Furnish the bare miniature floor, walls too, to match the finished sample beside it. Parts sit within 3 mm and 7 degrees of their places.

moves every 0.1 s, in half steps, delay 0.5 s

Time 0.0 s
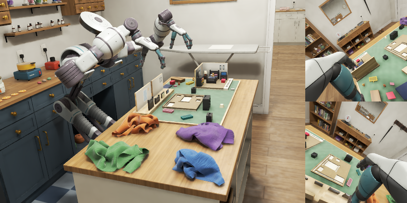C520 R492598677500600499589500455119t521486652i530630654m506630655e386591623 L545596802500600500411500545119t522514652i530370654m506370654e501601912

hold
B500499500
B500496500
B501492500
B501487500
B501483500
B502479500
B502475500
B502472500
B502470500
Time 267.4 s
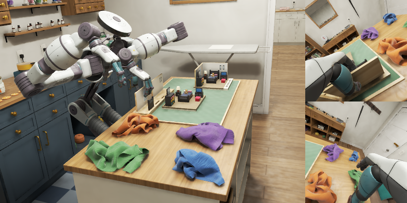C520 R446593588501600500567499426119t521486652i530630654m506630655e331599623 L475641676501600499408501540020t521462653i533422654m509422654e538563757

hold
Lt500498500i500502500m500503500
Lt500496500i500503500m500505500
Li500504500
Lt500497500i500504500m500505500
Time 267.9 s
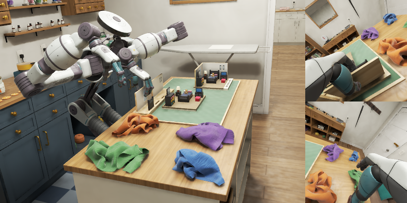C520 R446593588501600500567499426119t521486652i530630654m506630655e331599623 L475641676501600499408501540020t521462653i533422654m509422654e538563758

Lt500497500i500504500m500505500
Lt500497500i500504500m500505500
Lt500497500i500504500m500505500
Lt500501500i500504500m500501500
Li500504500m500499500
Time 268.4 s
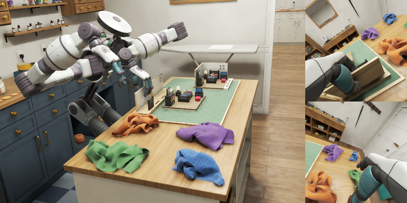C520 R446593588501600500567499426119t521486652i530630654m506630655e331599623 L475641676501600499408501540013t522459653i533425654m509426654e538563758

Lt500499500i500499500m500501499
Lt501490498i499502499m499505498
Lt502481494i499506497m499510496
Lt502476492i498511496m499512495
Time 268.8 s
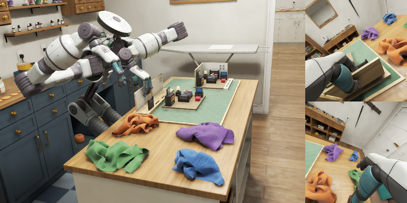C520 R446593588501600500567499426119t521486652i530630654m506630655e331599623 L475641676501600499408501540006t522457653i533430654m509431655e538563758

Lt502478492
L500488500
L500466500
L506438499499500498500
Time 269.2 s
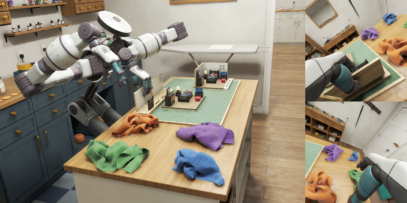C520 R446593588501600500567499426119t521486652i530630654m506630655e331599623 L475641676501600499408501540005t522457653i533431654m509431654e538563758

L515414498499500494500
L535406497498500488500e494442535
L558416497494500481500e495440544
L577438510494500476500e502450554
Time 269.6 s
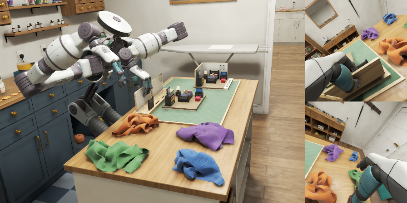C520 R446593588501600500567499426119t521486652i530630654m506630655e331599623 L475640676501600499408501540002t522455653i533432654m510432654e538563758

L586462528493500474500e512466562
L580486549492500473500e517474568
L564504574492502473500e518482570
L544522583493502474500e516490557
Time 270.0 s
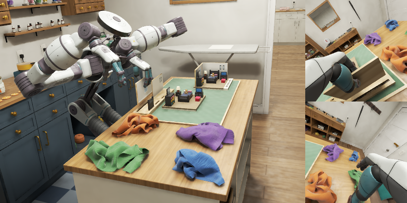C520 R446593588501600500567499426119t521486652i530630654m506630655e331599623 L479624675505600498409506540002t522455653i533432654m510432655e537554763

L525542578495500478500e515500535
L513556557498500485500e509512509
L509564529501500493500e509522491
L512562509e509530483
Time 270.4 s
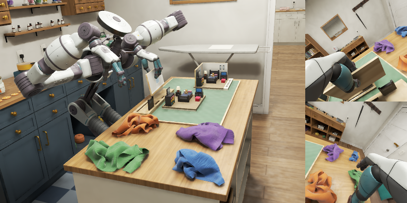C520 R446593588501600500567499426119t521486652i530630654m506630655e331599623 L496615680523597492411524539002t522455653i533432654m510432655e539546776

L517556497e510530485
L516542496
L511526499
L504512500
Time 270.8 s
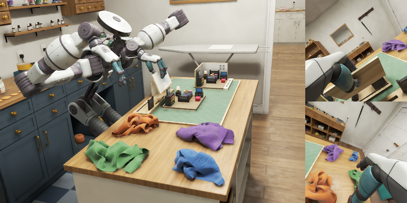C520 R446593589501600500567499426119t521486652i530630654m506630655e331599623 L504622696538592487417539539002t522455653i533432654m510432655e543546785

L502504499
L502502499
Lm498512494
L500500500
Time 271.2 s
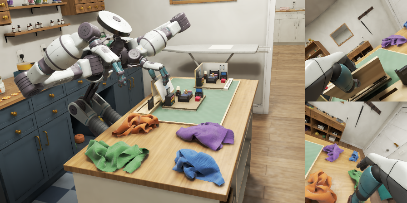C520 R446593588501600500567499426119t521486652i530630654m506630655e331599623 L507634696538592488417540539002t522455653i533432654m510432655e545552782

hold
hold
hold
L500500500500502496500
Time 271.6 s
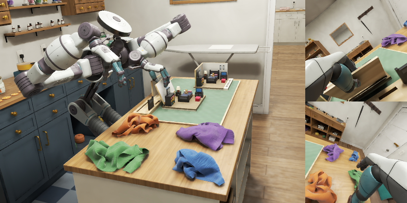C520 R446593588501600500567499426119t521486652i530630654m506630655e331599623 L508636696538592488417540539002t522455653i533432654m510432655e546553782

L500500500502504495500
L498506501502504495500
L500512500
L500516500
L500512500
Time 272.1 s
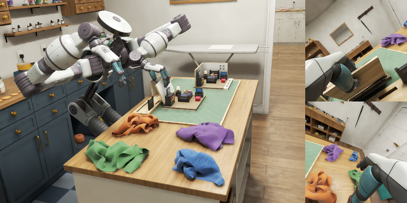C520 R446593588501600500567499426119t521486652i530630654m506630655e331599623 L508636696538592488417540539002t522455653i533432654m509433654e546553782

L500506500502500503500e502500503
L503500498505500509500e504498516
L517494493511498524500e518506545
L532492487516496537500e530518566
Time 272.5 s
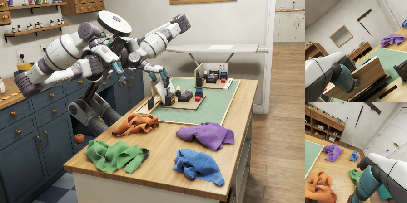C520 R446593588501600500567499426119t521486652i530630654m506630655e331599623 L508637696541590488419542541002t522455653i533432654m509433654e545554780

L539492480516498541500e531524568
L537496480515498540500e524526551
L527498483509498529500t501479492
L514500488503500517500
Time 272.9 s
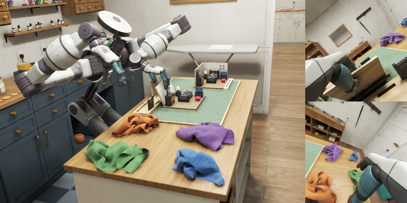C520 R446593588501600500567499426119t521486652i530630654m506630655e332599623 L508639696539592489418540542002t522455653i533432654m509433654e546554781

L505504497498500508500
L503508505495500503500
L502512508494500501500
L504512507494500501500
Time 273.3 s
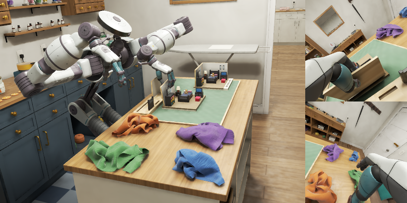C520 R446593589501600499567499426119t521486652i530630654m506630655e331599623 L514638693513599501410511543002t522455653i533432654m509433654e551559793

L503510505
hold
hold
hold
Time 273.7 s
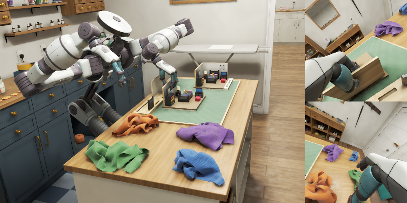C520 R446593589501600500567499426119t521486652i530630654m506630655e331599623 L516639692504600501410503543002t522455653i533432654m509433654e554562797

Lt500484495i499508497m499509496
Lt500495498i500503499m500503498
Lt500501500i500499500m500499500
hold
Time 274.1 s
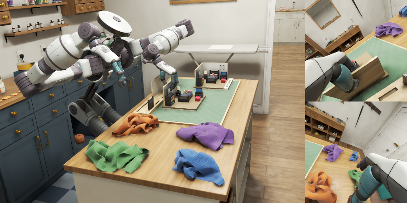C520 R446593589501600500567499426119t521486652i530630654m506630655e331599623 L516640693504600498410504543002t522455653i533432654m509433654e555564799

Li500499500m500499500
Lt500501500i500499500m500499500
Lt500503500i500497500m500497500
Lt500507500i500492500m500491500
Lm500491500
Lt500503500m500494500
hold
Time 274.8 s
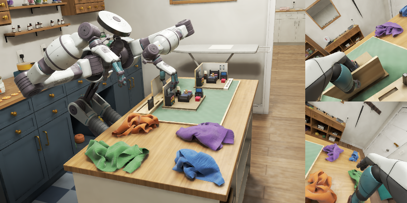C520 R446593588501600500567499426119t521486652i530630654m506630655e331599623 L516640693504600499410504543006t522457653i533430655m509431655e555564799

Lt500499500
hold
hold
L500498500
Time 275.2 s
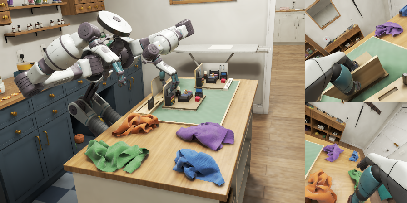C520 R446593588501600500567499426119t521486652i530630654m506630655e331599623 L516641693504600499410504543018t521462653i533424654m509424655e555564799

hold
L500494500
L500478500
L500456500e492472511
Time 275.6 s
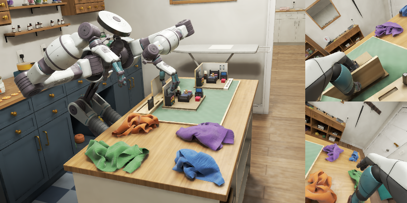C520 R446593588501600500567499426119t521486652i530630654m506630655e331599623 L516641693504600499410504543020t521463653i534422655m509422655e555564799

L500432500e488462516
L496422497e487460514
L489432488e486464499
L479450475e484472475
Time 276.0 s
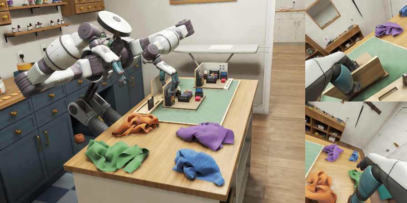C520 R446593588501600500567499426119t521486652i530630654m506630655e331599623 L516640693504600499410504543020t521462653i534422655m509422655e555564799

L458476453501498502500e479476441
L436496430
L420512414501498502500
L415522410e457502377
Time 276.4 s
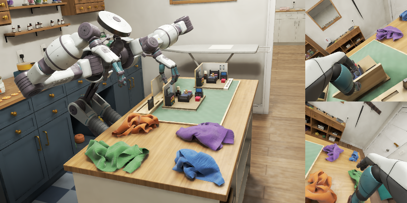C520 R446593589501600500567499426119t521486652i530630654m506630655e332600623 L516628693504600499410504543020t521462653i534422655m509422655e552557802

L419534412499498503500e453508382
L424542421e454516393
L445548442e469526419
L465550462498500501500e487544443
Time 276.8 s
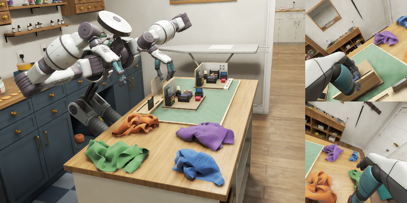C520 R446593589501600499567499426119t521486652i530630654m506630655e331599623 L507621684503600499409503542020t521462653i534422655m509422655e548552790

L486538483e506554469
L495524496e509546483
L500508500e506524494
L498504501
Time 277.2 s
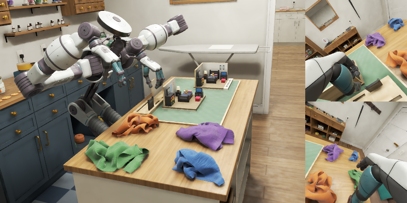C520 R446593588501600500567499426119t521486652i530630654m506630655e332600623 L490628666501600500409501540020t521462653i534422655m509422655e538554765

hold
hold
hold
hold
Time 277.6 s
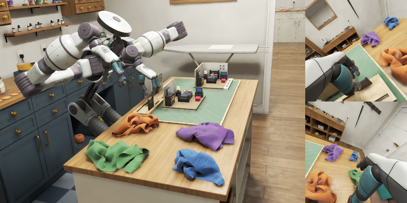C520 R446593588501600500567499426119t521486652i530630654m506630655e331599623 L485636661501600499408501540020t521462653i534422655m509422655e537563756

L501528502
L501552502
L503550501
L503526501e510534497
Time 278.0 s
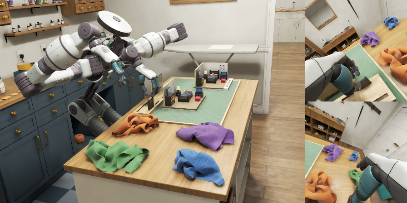C520 R446593588501600500567499426119t521486652i530630654m506630655e331599623 L485636661501600499409501540020t521462653i534422655m509422655e538564756

L500510500e510536497
Le507532496
hold
hold
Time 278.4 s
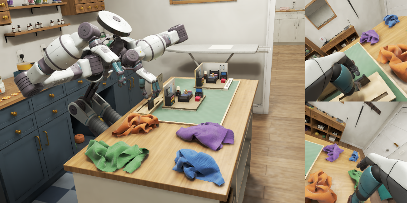C520 R446593589501600500567499426119t521486652i530630654m506630655e331599623 L485643661501600499409501540020t521462653i534422655m509422655e538567755

hold
hold
Lt500497500i500503500m500504500
Lt500496500i500505500m500505500
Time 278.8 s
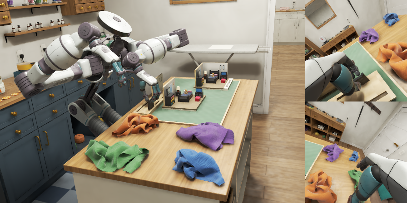C520 R446593589501600500567499426119t521486652i530630654m506630655e332600623 L485645661501600499409501540020t521462653i534422655m509422655e540574755

Lt500496500i500505500m500505500
Lt500496500i500505500m500505500
Lt500497500i500505500m500505500
Lt500497500i500505500m500505500
Lt500496500i500506500m500505500
Lt499500500i500501500m500501500
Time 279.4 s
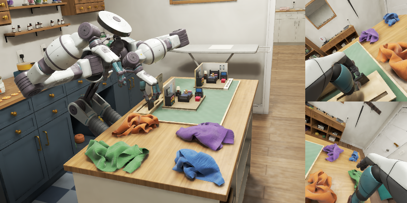C520 R446593588501600500567499426119t521486652i530630654m506630655e331599623 L485645661501600499409501540015t522460653i534424655m509425655e540574755

Lt501491497i499504498m500504497
Lt502482493i498507496m499507495
Lt503476491i498511495m499510494
Lt502478492
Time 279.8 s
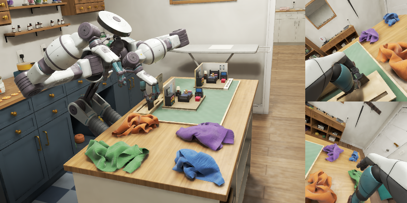C520 R446593588501600500567499426119t521486652i530630654m506630655e331599623 L485645661501600499409501540006t522457653i534430655m509430655e540574755

L500490500m499511495
L500468500
L502440503i497511496
L504412507500502500500
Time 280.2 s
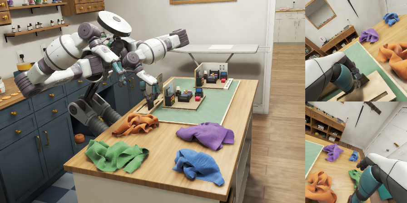C520 R446593588501600500567499426119t521486652i530630654m506630655e331599623 L485645661501600499409501540003t522455653i534431654m509432654e540574755

L515394515499512498500e503444539
L526388527501526493500e516438566
L543398545498538488500e531448597
L559414561497548486500e549472629
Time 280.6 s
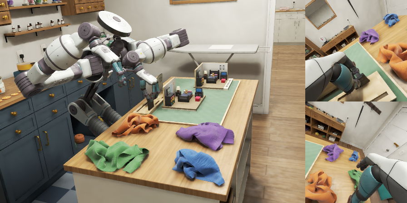C520 R446593588501600500567499426119t521486652i530630654m506630655e331599623 L486642661501600499409501540002t522455652i534432654m508432654e540573755

L570434573497554486500e564526640
L579452580494558485500e576592645
L584474581492558486500e571616657
L586488580490558487500
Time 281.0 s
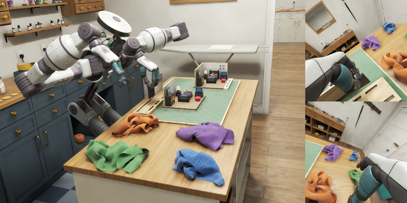C520 R446593588501600500567499426119t521486652i530630654m506630655e331599623 L489622664503600499413504549002t521455652i533432654m508432654e541563764

L581496581491556489500
L581504583490558490500
L582512582487558493500e494588686
L583522580486556496500
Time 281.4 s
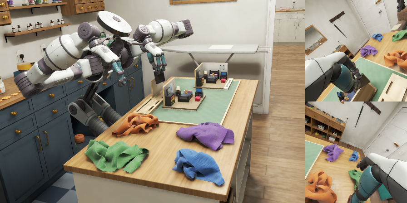C520 R445593589501600500567499426119t521486652i530630654m506630655e331599623 L502606678513599492438514577002t521455652i533432654m508432654e554567791

L578530575487550498500
L575538568487546498500
L570554564488544500500
L568572561491542500500
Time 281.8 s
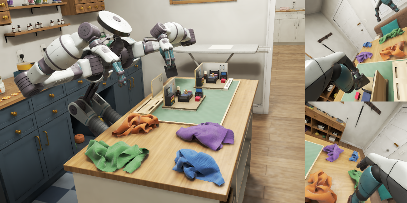C520 R445593588501600500567499426119t521486652i530630654m506630655e331599623 L522604696517596477482526595002t521455652i533432654m508432654e561591838

L554584548492534502500e471566551
L535588531495522503500e477554533
L517580511498510501500e486540517
L505568497501504502500e495530503
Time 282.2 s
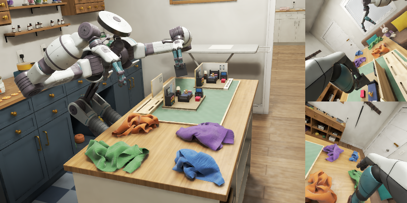C520 R446593589501600500567499426119t521486652i530630654m506630655e331600623 L536609709511593465514533593002t521455652i533432654m508432654e556603859

L499556487m500509496
L501550481
L500536484
L500522491
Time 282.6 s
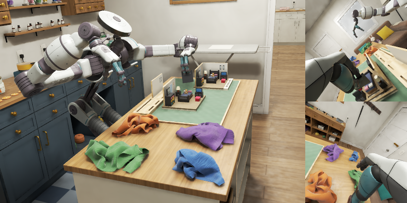C520 R446593589501600500567499426119t521486652i530630654m506630655e331599623 L547624719502590457535539585002t521455652i533432654m508432654e550617872

L500508496
L501504497
hold
hold
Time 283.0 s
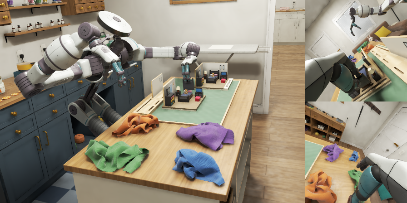C520 R446593588501600500567499426119t521486652i530630654m506630655e332600623 L548638717500591458537539584002t521454652i533432654m509432654e549624870

hold
L500498500497500499500
L498500501496500500500
L498506501496500500500
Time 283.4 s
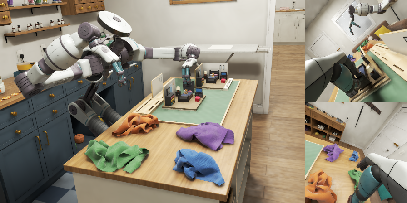C520 R446593589501600500567499426119t521486652i530630654m506630655e332600623 L548640716500591458537539584002t521454652i533432654m509432654e549624870

L500514500
L499516498
L499512498
L500506500503500498500
L499502498510500497500
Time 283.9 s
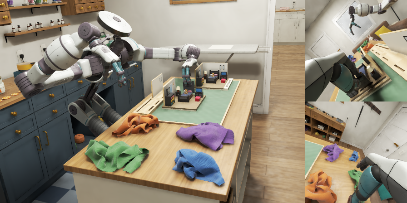C520 R446593588501600500567499426119t521486652i530630654m506630655e332600623 L548640716500590456537541584002t521454652i533432654m509432654e549625870

L494496485524500489500
L488494470537500484500e542442427
L484494463542498481500e545432409
L483496466539498483500e538438408
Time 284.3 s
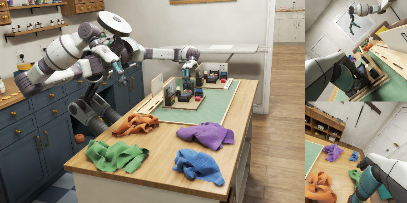C520 R446593588501600500567499426119t521486652i530630654m506630655e332600623 L548643715500589455537542583002t521454652i533432654m509432654e548626871

L487496477529500491500
L493498488518500499500
L506502494512500509500
L513506495510500517500
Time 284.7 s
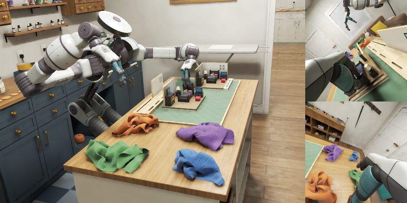C520 R446593589501600499567499426119t521486652i530630654m506630655e332599623 L547643713506595469539526588002t521455652i533432654m509432654e553620862

L517510493508500518500
L514512492506500515500
L509508495503500510500
hold
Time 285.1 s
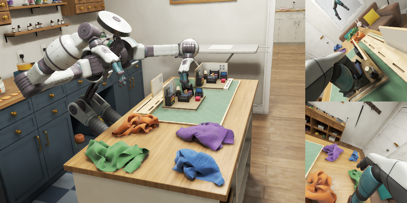C520 R446593588501600500567499426119t521486652i530630654m506630655e332599623 L544643709513599491539503592002t521454652i533432654m509432654e559611848

hold
hold
Lt502484495i499508497m499508496
Lt501495499i500503499m500503499
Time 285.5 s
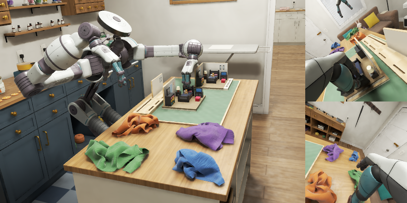C520 R446593588501600500567499426119t521486652i530630654m506630655e331599623 L547644708502600497539502592002t521454652i533432654m509432654e560613843

Lt500501500i500499500m500499500
hold
Li499499500m500499500
Lt500500499i500499500m500499500
Lt500502500i500497500m500497500
